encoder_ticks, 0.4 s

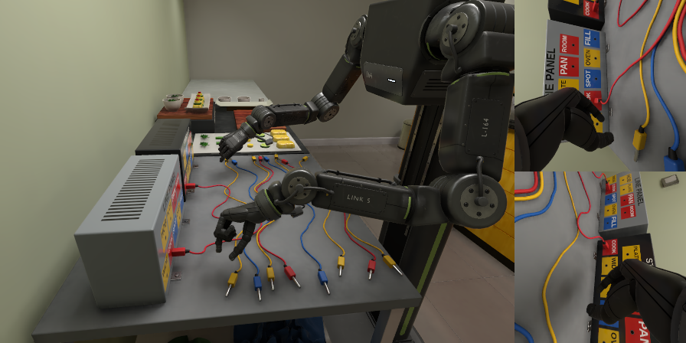R joints 9 30 -27 100 17 -42 -29, 544 -198 62, 50 -31 -81, 61 79 8, 11, tips 13 22 104, 13 56 105, 6 36 62, -8 34 55, -18 32 50. L joints 4 28 -15 99 8 -44 -26, 546 286 64, 42 46 -78, -78 62 -5, 11, tips 13 -23 105, 12 -56 105, 5 -36 62, -8 -34 55, -18 -33 50. Torso joints 877. Base. Camera 542 731 460, -11 -89 -44, -99 11 2
2150,2391,1742,3186,2243,1573,1713,11,13,22,104,13,56,105,6,36,62,-8,34,55,-18,32,50,2093,2364,1880,3178,2141,1543,1751,11,13,-23,105,12,-56,105,5,-36,62,-8,-34,55,-18,-33,50,877,0,0,2048

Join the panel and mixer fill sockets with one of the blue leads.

2048,2322,1857,3241,2055,1509,1844,11,14,23,104,13,56,105,6,37,61,-8,34,54,-18,32,50,2023,2216,1979,3226,1896,1477,1899,11,13,-23,105,12,-55,105,5,-36,62,-9,-34,54,-18,-33,50,877,0,0,2048
